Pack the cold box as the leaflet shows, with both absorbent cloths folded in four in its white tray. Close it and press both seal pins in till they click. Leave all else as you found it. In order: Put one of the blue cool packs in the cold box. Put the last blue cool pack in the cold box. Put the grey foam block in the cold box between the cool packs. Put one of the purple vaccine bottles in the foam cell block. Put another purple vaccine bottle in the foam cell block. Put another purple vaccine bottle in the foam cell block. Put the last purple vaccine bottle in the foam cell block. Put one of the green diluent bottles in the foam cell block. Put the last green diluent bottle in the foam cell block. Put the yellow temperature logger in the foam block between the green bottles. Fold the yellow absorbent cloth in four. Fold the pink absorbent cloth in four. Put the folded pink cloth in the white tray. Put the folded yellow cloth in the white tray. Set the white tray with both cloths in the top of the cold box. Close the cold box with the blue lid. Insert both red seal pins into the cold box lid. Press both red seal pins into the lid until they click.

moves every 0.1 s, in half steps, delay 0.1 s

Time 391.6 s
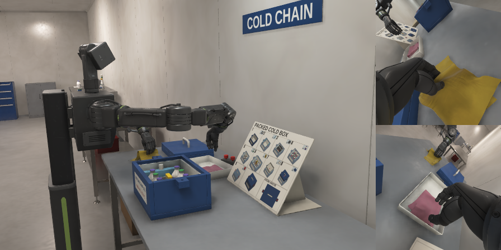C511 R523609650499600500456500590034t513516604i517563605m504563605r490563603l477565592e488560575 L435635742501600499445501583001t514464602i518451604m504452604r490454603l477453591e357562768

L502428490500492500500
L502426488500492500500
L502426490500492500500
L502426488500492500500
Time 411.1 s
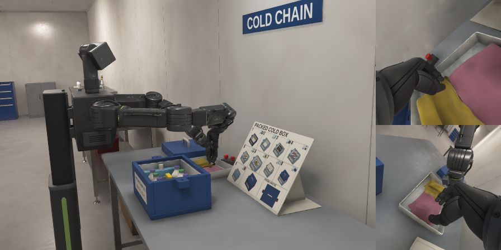C511 R523610650499600500456499590034t513516604i517563605m504563605r490563603l477565592e488560575 L523637690499600500410499456006t513470605i518451605m504451606r489450602l477449592e448563724

L498514500e501506492
L496510499
L496508501
L496502501
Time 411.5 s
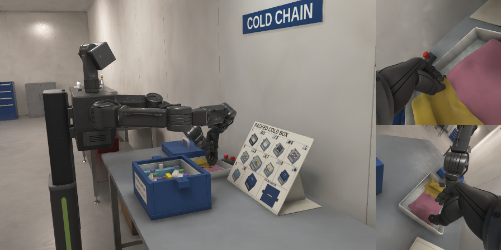C511 R523609650499600500456499590034t513516604i517563605m504563605r490563603l477565592e488560575 L523640690500600500410500456006t513470605i518451605m503451606r489450602l477449592e448564723

L496494501
L494478501
L491460502
L487448502
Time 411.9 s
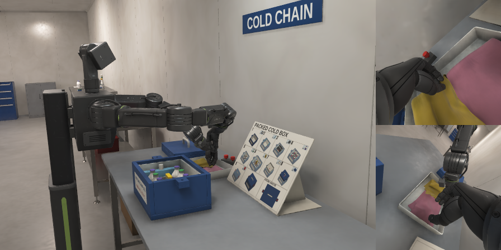C511 R523610650499600500456499590034t513516604i517563605m504563605r490563603l477565592e488560575 L523640690500600500410500456005t513470605i518451605m504451606r489450602l477449592e448564724

L487442502
L487448502
L489458502e497472507
L494474501
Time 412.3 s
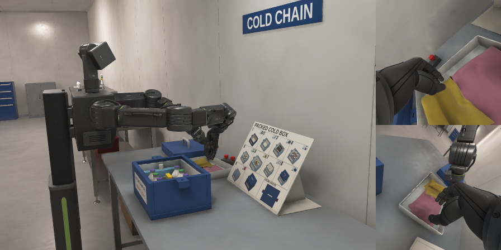C511 R523609650499600500456499590034t513516604i517563605m504563605r490563603l477565592e488560575 L522631690500600500410500456005t513470605i518451605m503451606r489450602l477449592e447559727

L496486501
hold
hold
L498498502
